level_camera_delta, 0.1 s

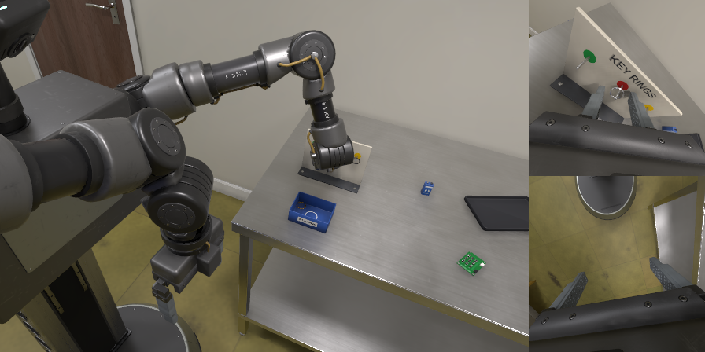R -84 533 322, 0 100 0, 48 0 88, 110. L 263 708 907, 33 58 75, 91 -40 -9, 42. Base. Camera 827, 4 67 74, 100 -6 0

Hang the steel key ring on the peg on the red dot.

L494496487 B500500500
